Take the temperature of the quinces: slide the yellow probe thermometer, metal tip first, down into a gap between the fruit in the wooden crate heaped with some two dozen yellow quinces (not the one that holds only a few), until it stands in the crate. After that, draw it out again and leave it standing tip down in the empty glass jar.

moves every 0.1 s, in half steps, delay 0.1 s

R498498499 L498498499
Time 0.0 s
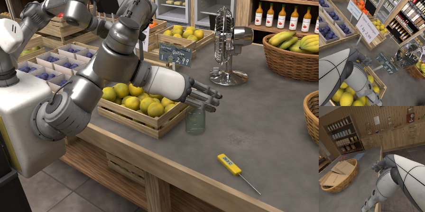C531 R514600429557562554570498428104t509490633i525612635m507613635r489613631e474564501 L457607567588546490513457411104t509510633i525388635m506387635r489387631e354589602

Ri499500500m500498500
Ri497500500m499479498r500489501
Ri494500500m498453484r499455493
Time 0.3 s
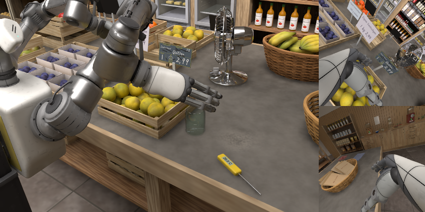C531 R514600429557562554570499428104t509490633i525612635m507612635r489613631e474564501 L457607567588546490513457411104t509510633i525388635m506387635r489387631e354589602

Ri493500499m500443458r499438468
Rm501461455r500449443
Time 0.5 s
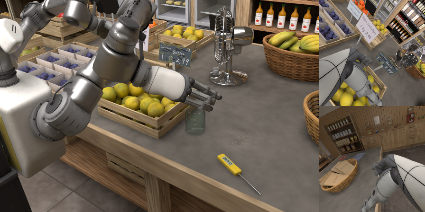C531 R514600429557562554570499428099t509490633i523612635m506597634r489604632e474564501 L457607567588546490513457411104t509510633i525388635m506387635r489387631e354589602

Rm502485469r500478451
Rr501496479
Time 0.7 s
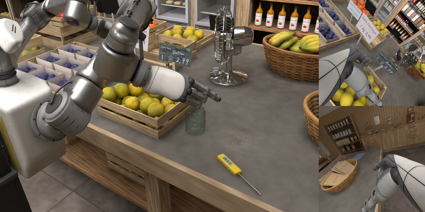C531 R514600429557562554570499428075t509490633i517612634m506550596r488547597e474564501 L457607567588546490513457411104t509510633i525388635m506387635r489387631e354589602

Rm500499493r501500494
Rr501501497
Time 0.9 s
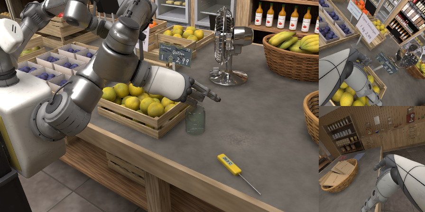C531 R514600429557562554570499428074t509490633i517612634m507547585r488543574e474564501 L457607567588546490513457411104t509510633i525388635m506387635r489387631e354589602

Rm500500497
Rr500500499
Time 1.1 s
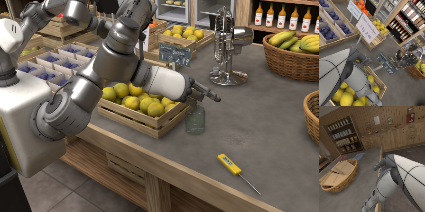C531 R514600429557562554570499428073t509490633i517612634m506547581r489543573e474564501 L457607567588546490513457411104t509510633i525388635m506387635r489387631e354589602

R499498496499502498500
R502498491499504498500e510516505
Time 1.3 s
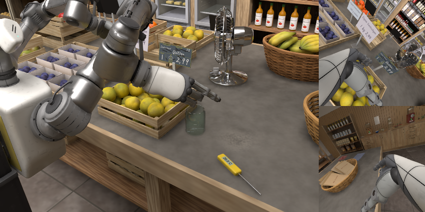C531 R514600429557562554570498428074t509490633i517612634m507547580r489544571e474564501 L457607567588546490513457411104t509510633i525388635m506387635r489387631e354589602

R506496486499508496500e520524504
R512496478496510495500e528532504
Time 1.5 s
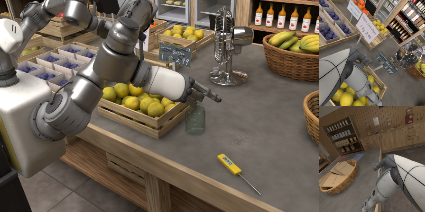C531 R515600428558562553568498427074t509490633i517612634m507547580r489543572e475564501 L457607567588546490513457411104t509510633i525388635m506387635r489387631e354589602

R517494472496514493500e535542504
R519492465495518491500e542554502
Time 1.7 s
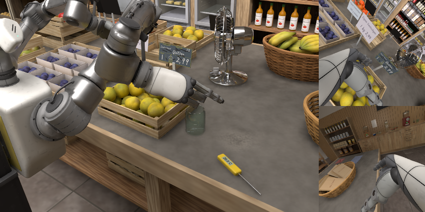C531 R516599427561562550566496425074t509490633i517612634m507547580r489543572e478567500 L457607567588546490513457411104t509510633i525388635m506387635r489387631e354589602

R519486459493520490500e549562498
R520484454492522486500e555570494
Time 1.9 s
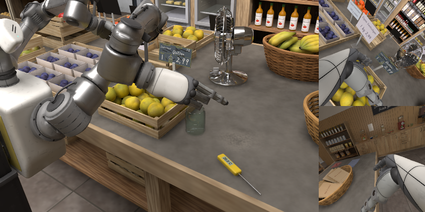C531 R519599422567560544560492420074t509490633i517612634m507547580r489543572e482572500 L457607567588546490513457411104t509510633i525388635m506387635r489387631e354589602

R521478452489522483500e559580489
R521472450486522481500e564590483
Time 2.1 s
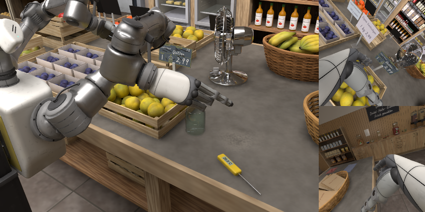C531 R522597417573558537553486416074t509490633i517612634m507547580r489543572e488578499 L457607567588546490513457411104t509510633i525388635m506387635r489387631e354589602

R520464448482522480500e564598477
R519456453479520477500e563606467
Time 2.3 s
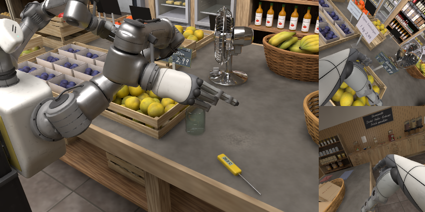C531 R524594413577556530547481414074t509490633i517612634m507547580r489543572e495586496 L457607567588546490513457411104t509510633i525388635m506387635r489387631e354589602

R517448457476518474500e561612459
R517442466471514473500e557616447
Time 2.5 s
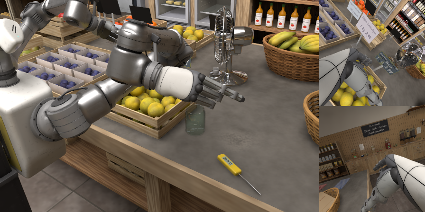C531 R527589406584551518537468413074t509490633i517612634m507547580r489543572e501596492 L457607567588546490513457411104t509510633i525388635m506387635r489387631e354589602

R517436478467510474500e553622438
R517432493465506475500e545620426
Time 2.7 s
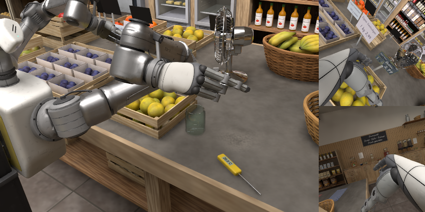C531 R529582402589545508530456415074t509490633i517612634m507547580r489543572e508607487 L457607567588546490513457411104t509510633i525388635m506387635r489387631e354589602

R520430511462500478500e539620415
R523432529459494481500e530612405
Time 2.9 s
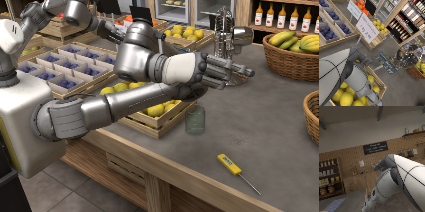C531 R531575402592539501525443421074t509490633i517612634m507547580r489543572e512618479 L457607567588546490513457411104t509510633i525388635m506387635r489387631e354589602

R527442548457490483500e519612396
R530454566455484488500e511606390
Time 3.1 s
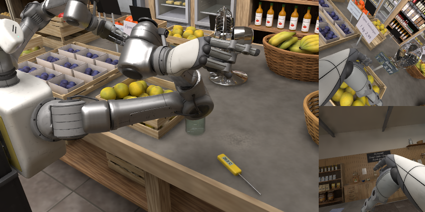C531 R534568405594534498523431431074t509490633i517612634m507547580r489543572e516629469 L457607567588546490513457411104t509510633i525388635m506387635r489387631e354589602

R537470583455480495500e501592385
R541488596455476503500e494576383
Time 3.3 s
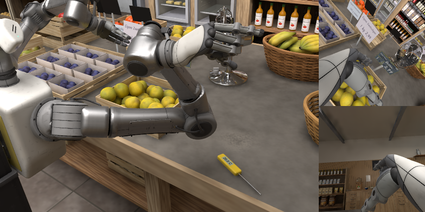C531 R538564413595531498525420445074t509490633i517612634m507547580r489543572e517639457 L457607567588546490513457411104t509510633i525388635m506387635r489387631e354589602

R546512605455474509500e486570377
R549538608457472517500e480556377
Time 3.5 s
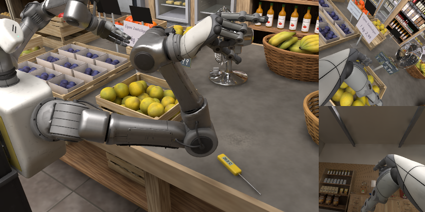C531 R543564423594533500530413460074t509490633i517612634m507547580r489543572e517647445 L457607567588546490513457411104t509510633i525388635m506387635r489387631e354589602

R548562607459472523500e474546378
R547584601461474530500e471530381
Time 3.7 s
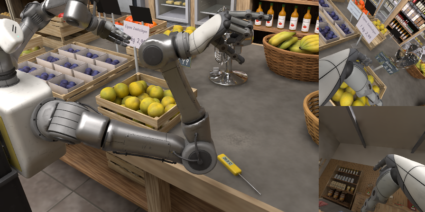C531 R547567431593538502537411473074t509490633i517612634m507547580r489543572e515653432 L457607567588546490513457411104t509510633i525388635m506387635r489387631e354589602

R542606592463476536500e467518391
R536622577466480539500e465508398
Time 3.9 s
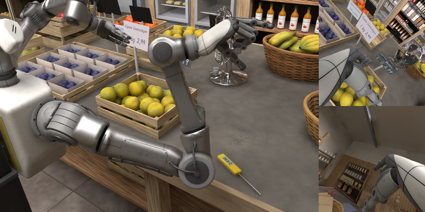C531 R553579444586551503551414493074t509490633i517612634m507547580r489543572e512656420 L457607567588546490513457411104t509510633i525388635m506387635r489387631e354589602

R529634562468484541500e465500404
R521642548471488542500e465490412
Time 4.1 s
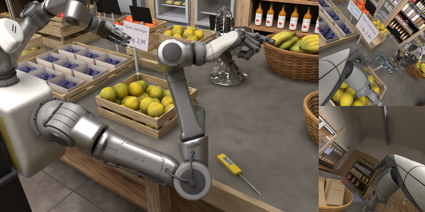C531 R557593452578562501562422506074t509490633i517612634m507547580r489543572e509656409 L457607567588546490513457411104t509510633i525388635m506387635r489387631e354589602

R512644532471492544500e468484422
R505640515475496543500e469478432
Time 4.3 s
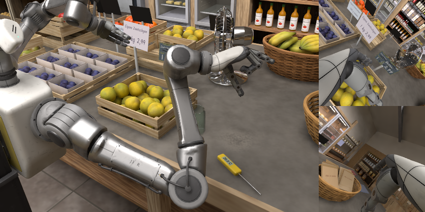C531 R559604455571571498570430514074t509490633i517612634m507547580r489543572e505656399 L457607567588546490513457411104t509510633i525388635m506387635r489387631e354589602

R497636503477500542500e472476442
R490626495480502539500e476474449
